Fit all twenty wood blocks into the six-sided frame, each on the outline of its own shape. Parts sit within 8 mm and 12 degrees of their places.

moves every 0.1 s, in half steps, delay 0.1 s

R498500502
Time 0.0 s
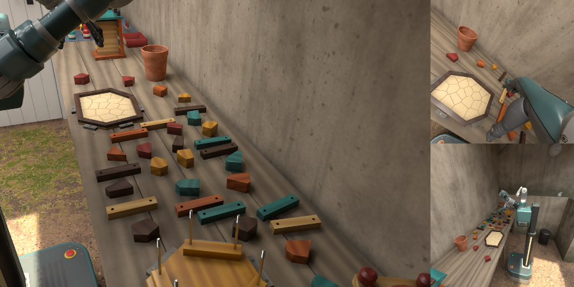C531 R397581531500600500588500548096t515488623i521606624m504606625r487607622l472604602e442524473

hold
Ri501500500r500489501l500498501
R496500499i502500500m501500500r500458494l502476507
Ri502500500m502500500r502437467l506446496
Rm502500500r503450448l507440468
Rl505462455
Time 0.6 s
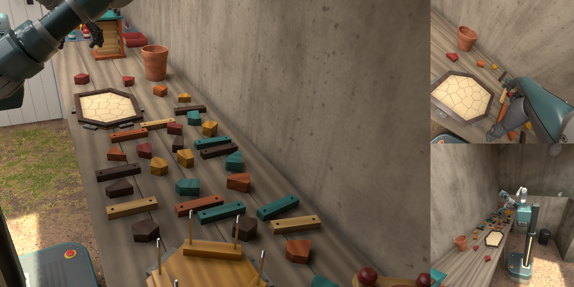C531 R397581531500600500588500548096t515488623i523605624m505606625r488549602l476561605e442524473

Rl501489465
Rl500500486
Ri500498501r500501495l500501494
R499510504500498500500t500506501i500491501m500494500e501498496
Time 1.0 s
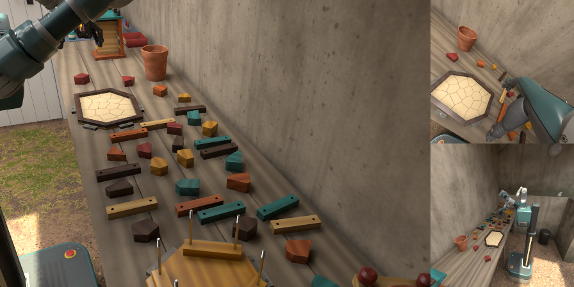C531 R397581531500600500588500548096t515488623i523605624m506606625r490539570l478538563e442524473

R502530509500494500500t500511501i500486501m500488500e497494493
R514556521500484498500t500509501m500488500e511512496
R529582538500472498500t500506500i501497500m500495500e532546502
R540598548500464500500t500502500e550580505
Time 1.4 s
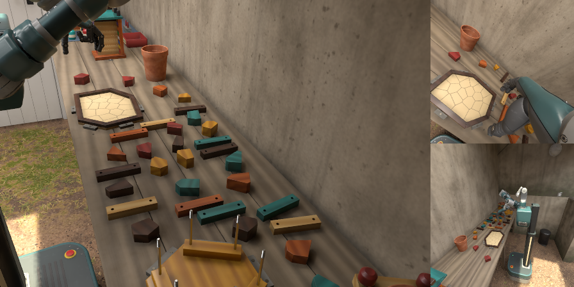C531 R398587533500600500585500552082t515497624i523592626m506596625r490540566l478539560e442525472

R541602551500462500500t500509501i500496500m500497500r500500499l500501499e553594502
R531586538502468500500t500503500i500499500m500497500
R516564523502480498500t500508500i500498500m500496500
R504536511t500498500i500502500m500499500l501500501
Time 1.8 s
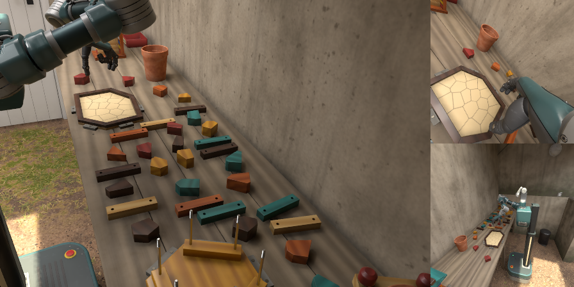C531 R407609543500600499568501573072t515504625i524590626m506592625r490540566l478539559e452543473

R499516506r500500501
R498504502500500500500
hold
hold
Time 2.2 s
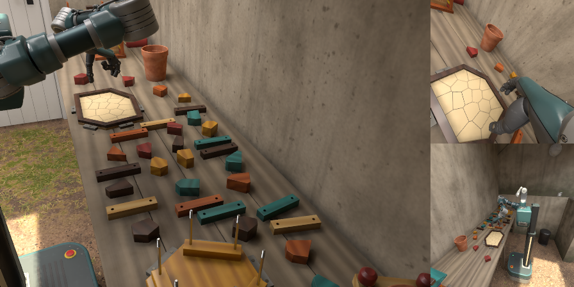C531 R408612544500600500567500575074t515502625i524592626m506591625r490540566l479539560e453545473

hold
hold
R495498503
hold
hold
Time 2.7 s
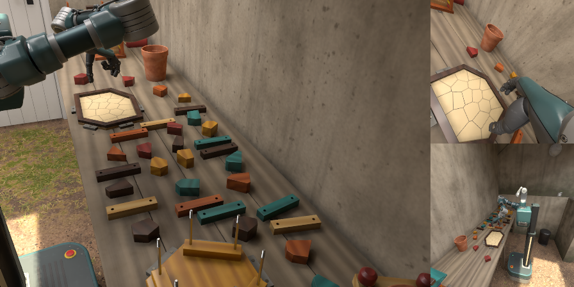C531 R407612544500600500567500575074t515502625i524592626m506591625r490540566l479539560e453545473

hold
R502512498t500495500i500505500m500505500
R510526492t500491500i500509500m500510500
R530542479500498500500m500508500
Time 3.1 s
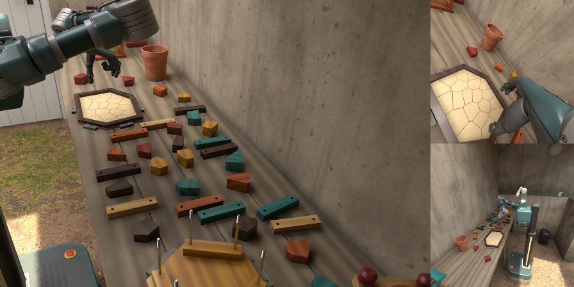C531 R408615543500600500567500575085t515497625i524597626m506596625r490540566l479539560e453546473

R553552467
R578556452e535536409
R597550439e533530380
R606534432e522522364
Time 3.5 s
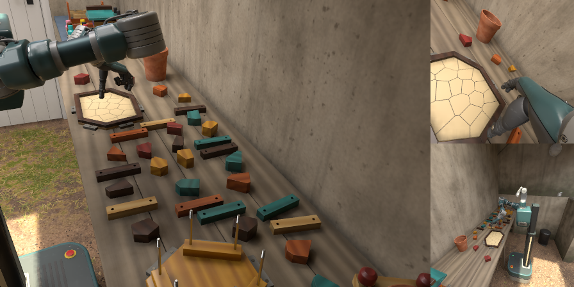C531 R421625536500600500566500575092t515493625i524601626m506600625r490540566l479539560e458552462

R609516431e509516355
R608502433500498498500e494510358
R606496432e482508366
R608494433e473504375
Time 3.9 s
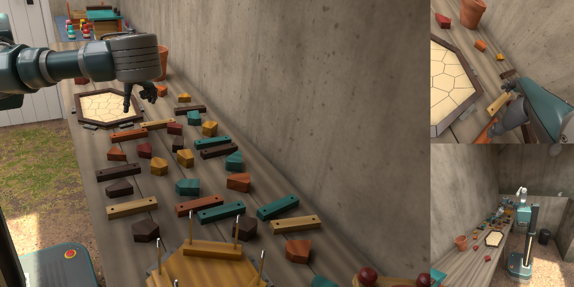C531 R447628519500600500565500576092t515493625i524601626m506600625r490540566l479539560e459556426

R608494433500500500500
R608496433500498500500
R608498433
R608500433e469508435
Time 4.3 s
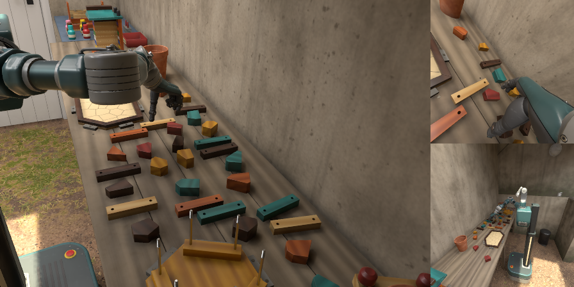C531 R470628504499600500564500576092t515493625i524601626m506600625r490540566l479539560e452559405

R608502433
R606504432
R606506432
R606506432498498498500
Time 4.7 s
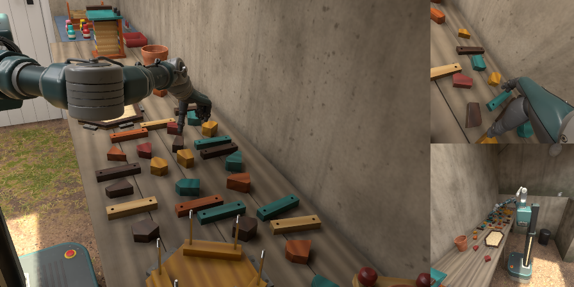C531 R493629490499600500564501576092t515493625i524601626m506600625r490540566l479539560e448561397

R606508434e497510493
R597508441500498498500e504510503
R583510448e508512510
R558516462e510514512
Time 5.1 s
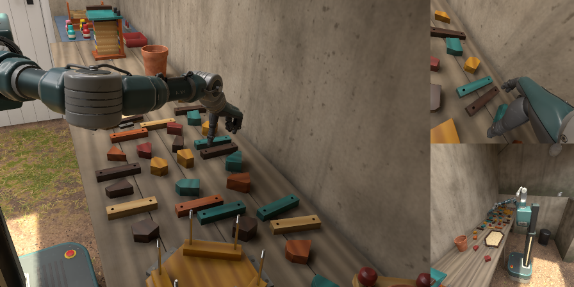C531 R512631478499600500564501577092t515493625i524601626m506600625r490540566l479539560e448563396

R535520478
R514520490
R503516496
hold
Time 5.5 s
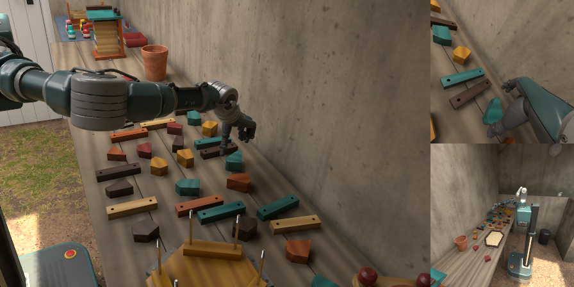C531 R520636474499600500563500577092t515493625i524601626m506600625r490540566l479539560e449565398

hold
hold
hold
R496506499500498500500t500502500i500498500m500497500
R496516497500496500500t500504500i500496500m500495500
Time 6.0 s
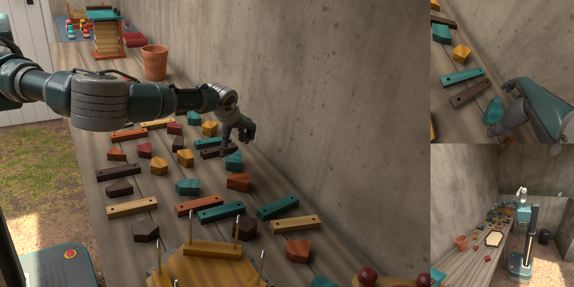C531 R520636473500600500563500578091t515494625i524600626m506600625r490540566l479539560e449566398

R499524496500496500500i500496500
R498528498500496500500t500504500i500496500m500495500
R498526500t500503500i500497500m500495500
R498518502t500504500i500497500m500495500
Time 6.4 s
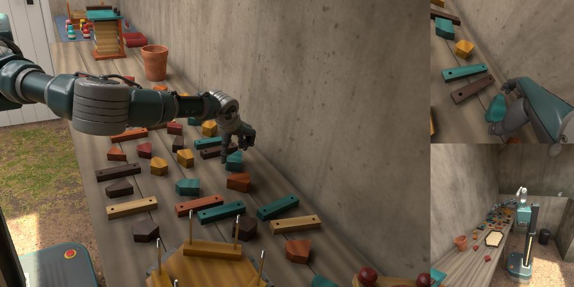C531 R520641473499600500561501579081t515498625i524595626m506594625r490540566l479539560e450568399

R496508501t500503500i500497500m500495500
Rt500503500i500497500m500495500
Rt500503500i500497500m500495500
Rt500503500i500497500m500495500
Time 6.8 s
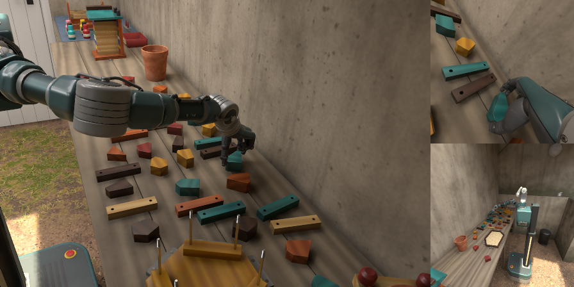C531 R520643473499600500561500579071t515503625i524591626m506587625r490540566l479539560e450569399

Rt500503500i500497500m500495500
Rt500503500i500497500m500495500
Rt500503500i500497500m500495500
Rt500499500i500501500m501500500
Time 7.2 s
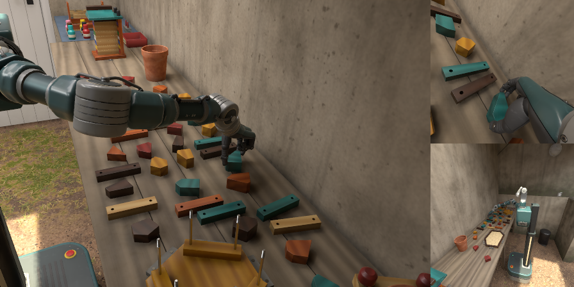C531 R520643473499600500561500579065t515505625i524588626m506582626r490540566l479539560e450569399

Rt500504500i500499500m500499499r500500499l500500499
Rt500509500i500497500m500497499r500500497l500500497
Rt500510500m500496499
Rt500510500i499495500m500495500r500500497l501500497
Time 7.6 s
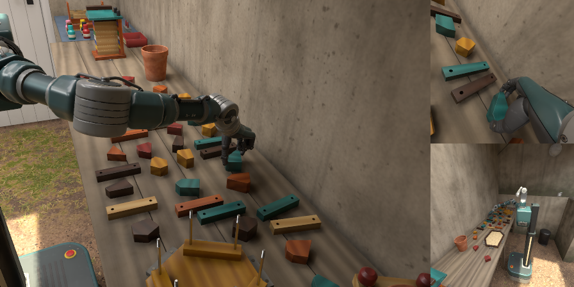C531 R520643473499600500561500579063t515507625i524588626m506581625r490540564l479539558e450569399

Ri499494500r500500497l501500497
R498496502t501509500i499493500r500500497
R498486502r500500497l500500498
R496470501i499494500r500500497l500500498
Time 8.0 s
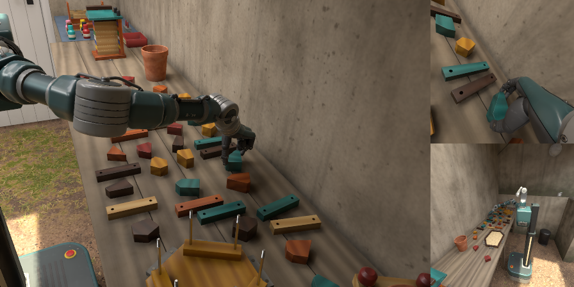C531 R520643473499600500561501579062t515507625i524588626m506580625r490540561l479540555e450569399

R487452506500504500500e493476493
R475440516500508500500t500510500r500501498l500501498e493470493
R451438534498516500500
R428446549498524500500
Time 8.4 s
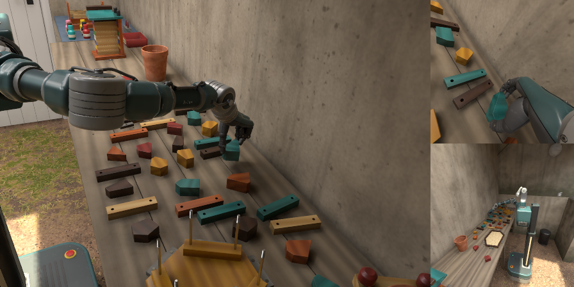C531 R515631476499600500566501575062t515507625i524588626m506580625r491541558l479540552e448563397

R404464565500530500500r499501499l500501499
R390480577500532500500
R385490582500534500500
R384492584502534500500r500501499e527476554
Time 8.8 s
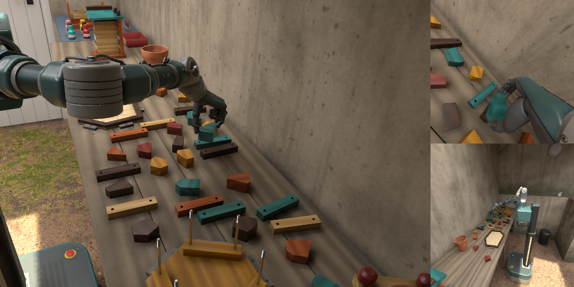C531 R494626491500600499581500559062t515507625i524588626m506580625r490541557l478541552e449558400

R383494584502534502500e533472573
R383496582500534502500e537472594
R383498582500534500500e537474617
R383502584500534500500e533480638
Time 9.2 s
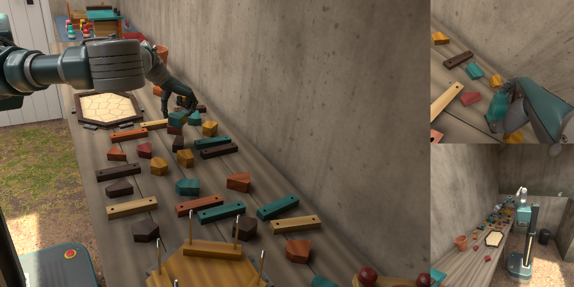C531 R473625506500600499591500540062t515507625i524588626m506580625r490542556l478541551e455553413

R383504584500534502500e524488653
R383506582502534502500e508492662
R383508580502534500500e491498667
R383510580500534500500e477510667
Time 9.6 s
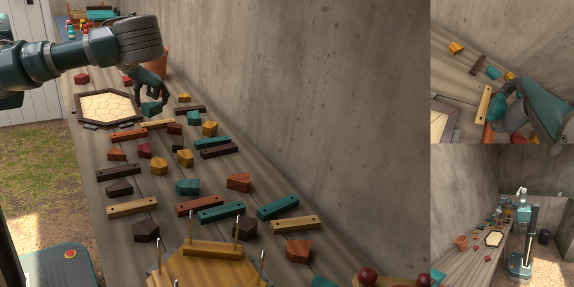C531 R446626526501600500599499514062t515507625i524588626m506580625r490542556l478541551e459550455

R393516573500532500500e465522654
R407524564500528500500e461530629
R433532544500522500500e466532593
R458536527500516502500
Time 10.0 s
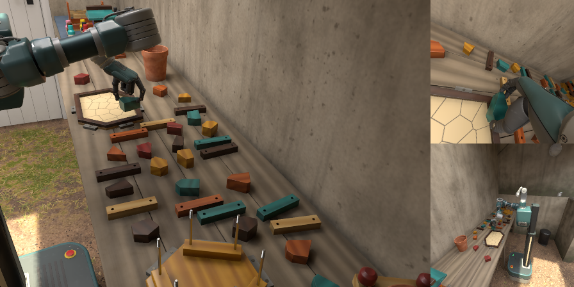C531 R427631539501600500600499493062t515507625i524588626m506580625r490542556l478541551e452555483

R481532513
R493522503
R498512500
hold
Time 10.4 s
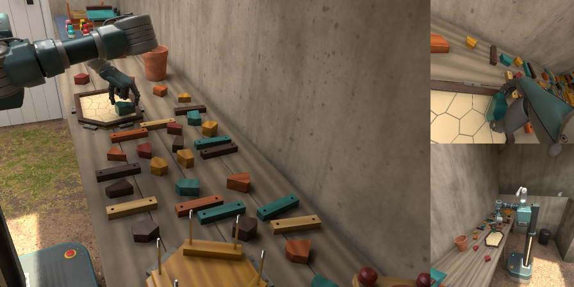C531 R425636541500600500599500490062t515507625i524588626m506580625r490542556l478541551e450559486

hold
hold
R496500501497498493500
R496500501494498491500
R498500500495498493500
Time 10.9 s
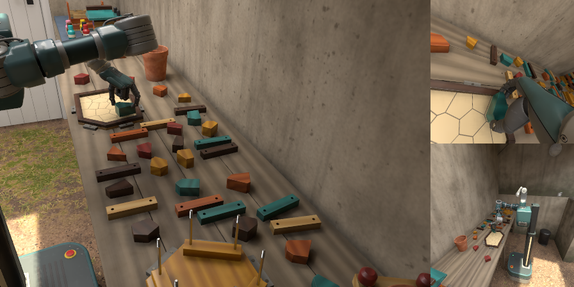C531 R425636541503600498600497491062t515507625i524588626m506580625r490542556l478541551e449559488

R500502498
R503506496
R500508498
R498510498
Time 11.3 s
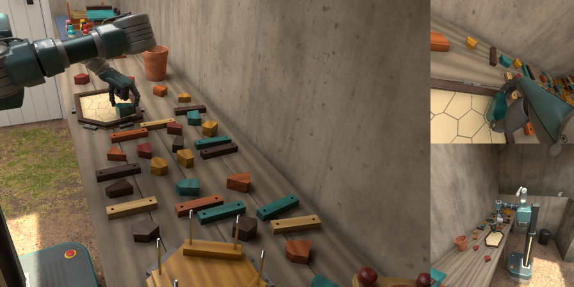C531 R425637540505600497600495491062t515507625i524588626m506580625r490542556l478541551e449560488

R498512500
R498512500
R498512500
hold
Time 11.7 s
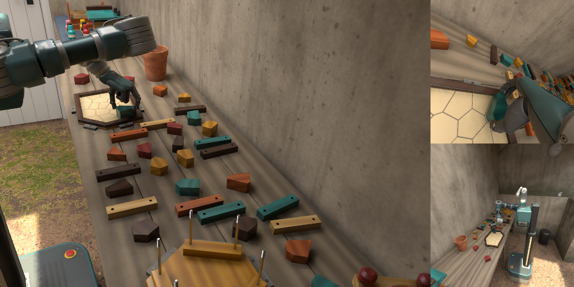C531 R425639540505600497600495491062t515507625i524588626m506580625r490542556l478541551e449561489

hold
hold
R498500500498502500500t500505500i499497500m500498500
Rt499500500i500499500m500499500
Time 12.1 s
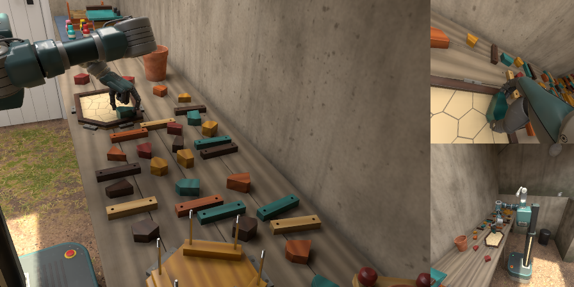C531 R426640540504600496599495491063t515506625i524588626m506580625r490542556l478541551e449561489

Rt500499500i500501500m500501500
Rt500498500i500502500m500502500
Rt500498500i500503500m500503500
R498496502t500497500i500503500m500503500
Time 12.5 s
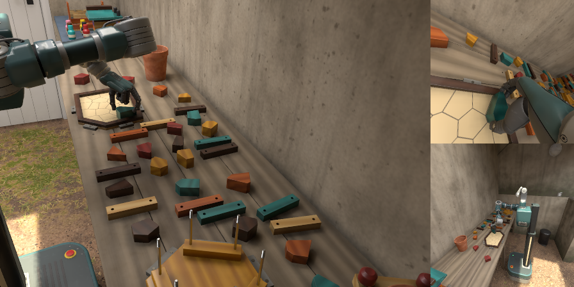C531 R426640540504600496599495490067t515504625i524590625m506582626r490542556l478541551e449562489

R498486502m500505500r500499501l500499501
R498474500t500499500i499500500m500508500r500499502l500499504
R496464499502498500500r500499506l500499503e500474492
R496460499m501504500l501499506
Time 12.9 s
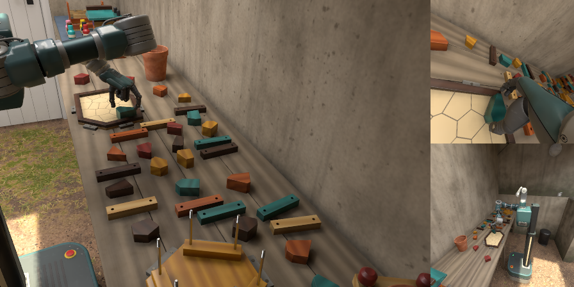C531 R425636540504600496599495491073t515502625i524592625m506590626r490541559l478540554e449558488

R498470502
R498484500r500500502l501499504
R498494502r500500502
Rr500500502l500500501
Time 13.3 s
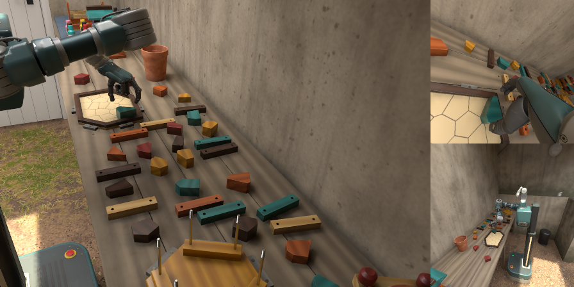C531 R425631540504600497600495491074t515502625i523592625m507591626r490541564l479539559e449556487

Rr500500502
hold
B500499500
B496492500
B490479500
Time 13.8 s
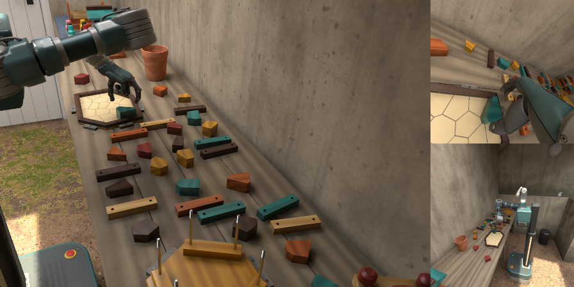C531 R425631540504600497600495491074t515502625i523592625m507591626r490541565l479539560e449556486

B483466500
B479458500
B478458500
B482465500
